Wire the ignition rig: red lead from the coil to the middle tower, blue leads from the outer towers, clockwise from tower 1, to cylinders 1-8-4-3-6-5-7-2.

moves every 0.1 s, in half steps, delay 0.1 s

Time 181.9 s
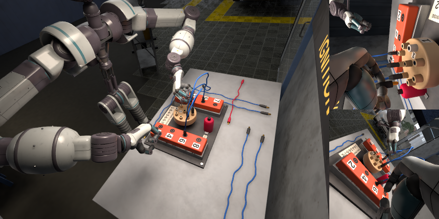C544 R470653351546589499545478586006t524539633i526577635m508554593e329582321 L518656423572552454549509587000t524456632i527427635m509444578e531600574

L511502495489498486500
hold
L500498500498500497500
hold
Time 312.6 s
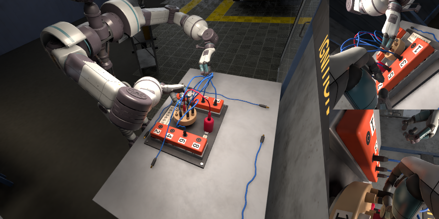C544 R513667427556544430581489558000t520546631i527574635m509556578e460591348 L548661481515591462549527583006t524461633i526423635m509446593e498599616

R497500499
hold
hold
hold
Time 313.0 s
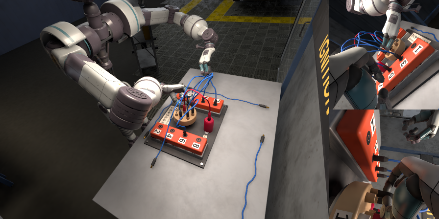C544 R513667427556544430581489558000t521546631i528574635m509556578e460591349 L548660480515591462549527583006t524461633i526423635m509446593e498599616

R500500500
hold
hold
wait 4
R500500500
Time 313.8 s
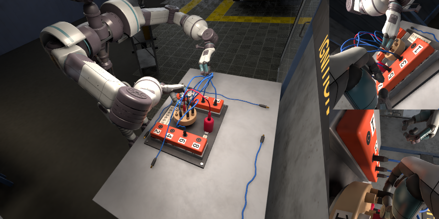C544 R513667427556544430581490558000t521546631i528573635m509556578e460591349 L548661481515591462549527583006t524461633i526423635m509446593e498599616

hold
R499500498t504515492i503483491
R498498497t500501499i500498499e489512490
R495500496t499499500i499500500e484516486
Rt499499500e487512492
Rt500499500i499500500
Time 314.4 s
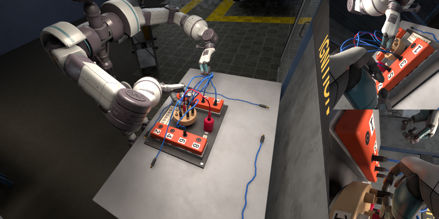C544 R513667427556544430581489558000t521545632i529575636m509556578e459593348 L548661481515591462549527583006t524461633i526423635m509446593e498600616

Rt500498500i499500499
Rt500496500i499502499
hold
Ri499501499
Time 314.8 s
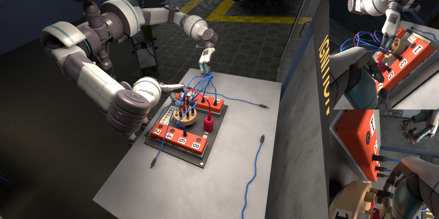C544 R513667427556544430581489558004t520543632i527577636m509556578e458593347 L548661481515591462549527583006t524461633i526423635m509446593e498600615

Ri500500499
hold
Re490514492
R498498504e483530489
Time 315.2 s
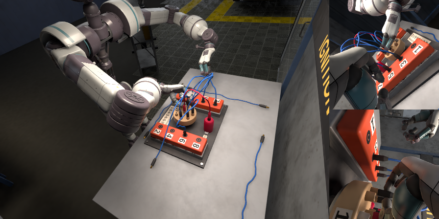C544 R513667426556544430581490558007t520540632i527579635m509556578e458593347 L548661481515591462549527583006t524461633i526423635m509446593e498600615

R490494511i500499500e479544490
R484486520e483538496
R479480526501498504500t502500501m500499506e495520503
R478478529503496512500t503499501m500499507e505496504
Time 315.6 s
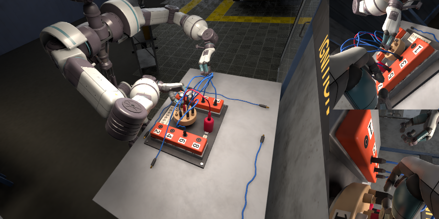C544 R510665429556544430581490558006t520540632i527578635m509556578e454600346 L548660480515591462549526583006t524461633i526423635m509446593e498600616

R480478527508496523500m500500507e505482497
R483474525511496531500t502499501m500500507e502470492
R485474521511496536500m500500507e499464491
R485474521511498538500m500499506e500462493
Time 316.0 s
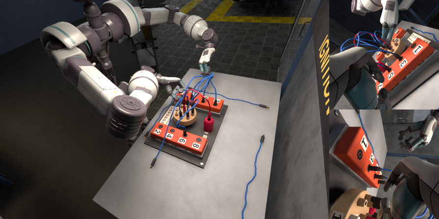C544 R506661435549557434580501560007t523539633i527578635m509555588e455597345 L548661481515591462549527583006t524461633i526423635m509446593e498599616

R486474523512498540500i499499500e504464495
R485476521512498540500e502464496
R484482515512498537500
R483480506510496534500
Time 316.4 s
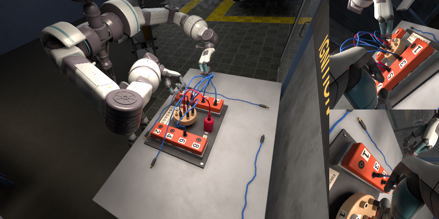C544 R502657440532573440576518562006t524539633i526577635m509554592e456590344 L548661481515591462549527583006t524461633i526423635m509446593e498600615

R480488499511494531500
R478492488511490528500
R477498479512486526500
R473502470511482524500
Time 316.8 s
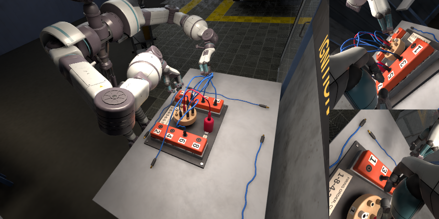C544 R497654439518583447567529569006t524539633i526577635m509554592e452585340 L548661481515591462549527583006t524461633i526423635m509446593e498600616

R471508462510478520500e431480449
R468510454509474518500
R466514451509474518500
R467514450509472518500
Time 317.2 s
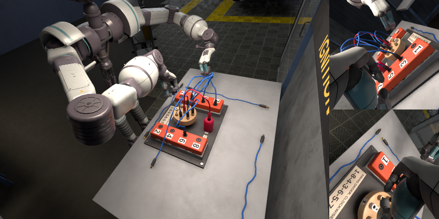C544 R491656432515588456550532581006t524539633i526577635m509554592e438580330 L548661481515591462549527583006t524461633i526423635m509446593e498600616

R467514450509472518500
R469514449508472519500
R470518446505470518500
R472520442504468517500
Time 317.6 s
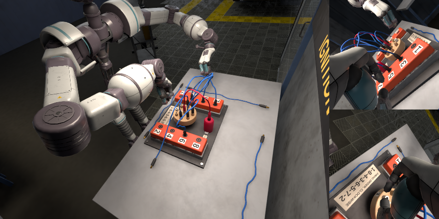C544 R483659422512593464528532591006t524539633i526577635m509554592e422578321 L548661480515591462549527583006t524461633i526423635m509446593e498600616

R472522439504468514500
R471522438503468512500e446492483
R472524435500466512500
R474524434499464510500
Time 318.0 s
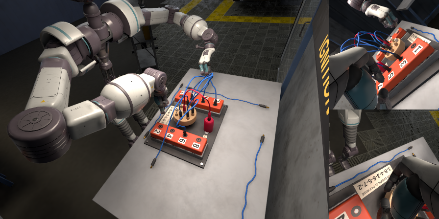C544 R477663410511594469503531595006t524539633i526577635m509554592e410577317 L548661480515591462549527583006t524461633i526423635m509446593e498600616

R475528433501462509500
R477528431501462509500
R476528427501462509500e464502492
R476530427500462507500e468500495
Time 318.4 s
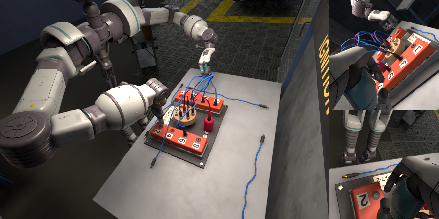C544 R472669396514596474475529593006t524539633i526577635m509554592e400578314 L548661481515591462549527583006t524461633i526423635m509446593e498600616

R476528430500462507500e473502496
R476528430498462508500e478504495
R476528430497462507500e482504498
R478528429495462508500e484502498
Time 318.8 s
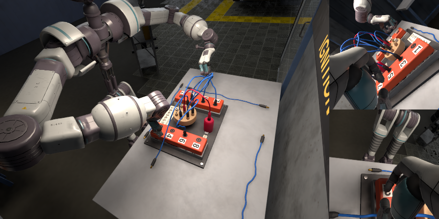C544 R467675382516597479450526582006t524539633i526577635m509554592e393578313 L548661481515591462549526583006t524461633i526423635m509446593e498600616

R478528429495462508500e487500499
R477532431495462508500e492502498
R479536438494466506500e494504499
R485536448496472505500
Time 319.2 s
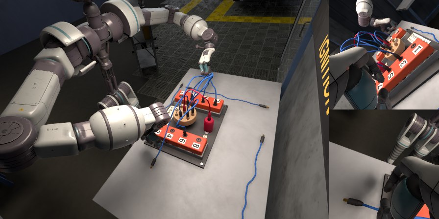C544 R462682366517597482427524563006t524539633i526577635m509554592e388579312 L548661481515591462549526583006t524461633i526423635m509446593e498600616

R490538463496480505500
R493534478497488502500
R496518491
hold
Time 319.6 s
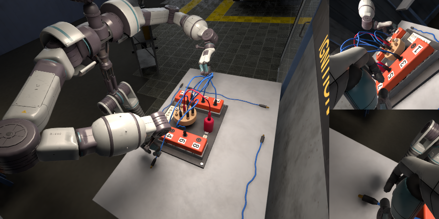C544 R460688361517597483420523555006t524539633i526577635m509554592e389581312 L548661480515591462549526583006t524461633i526423635m509446593e498600616

hold
hold
hold
R499512491498500501500
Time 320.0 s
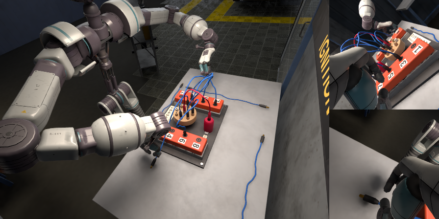C544 R460688361517597483420524555006t524539633i526577635m509554592e389581312 L548661481515591462549526583006t524461633i526423635m509446593e498600616

R498526482
R496536476498502501500
R497538478498502501500
R502534484498502501500
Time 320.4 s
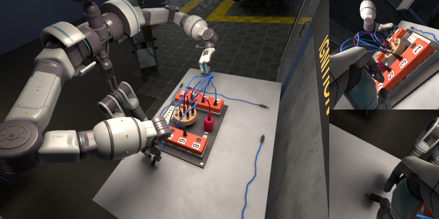C544 R460693357516597482420524556006t524539633i526577635m509554592e389583312 L548661481515591462549526583006t524461633i526423635m509446593e498600616

R506528494
R507522500e517504504
R507516503
R506506501
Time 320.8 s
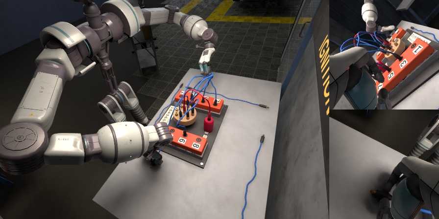C544 R461699355515597481420524556006t524539633i526577635m509554592e391585313 L548661480515591462549526583006t524461633i526423635m509446593e498600616

hold
R500500500
hold
Rt500502500i500499500
Rt500505500i500496500
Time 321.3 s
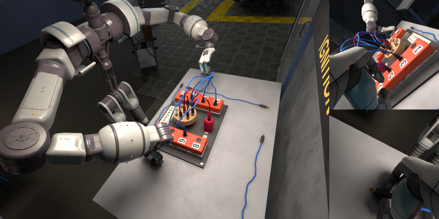C544 R461700356516597481421524556006t524539633i526577635m509554592e392585313 L548661480515591462549526583006t524461633i526423635m509446593e498600615

hold
Rt500501500i500495500
Rt501505497i501495497
Rt502517491i503484491m500500497
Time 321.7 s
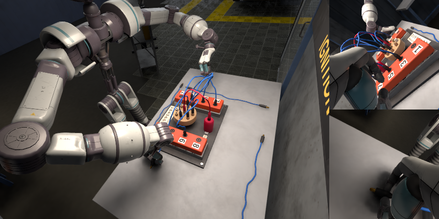C544 R461700356516597481421524556002t524542634i526575636m509554592e392585313 L548661481515591462549527583006t524461633i526423635m509446593e498600616

Rt504528483i505475483m500499496
Rt505530482i506473482
Ri506474483m500500496
Rt506528484m500500496
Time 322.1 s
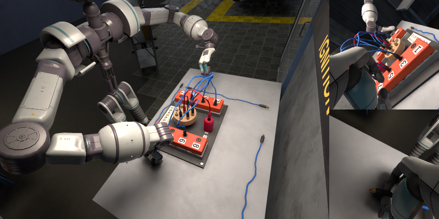C544 R461700356516597481421524556000t523544631i528572634m509554589e392585313 L548661481515591462549526583006t524461633i526423635m509446593e498600616

Rm500500496
Rm500500496
hold
Rm500500496
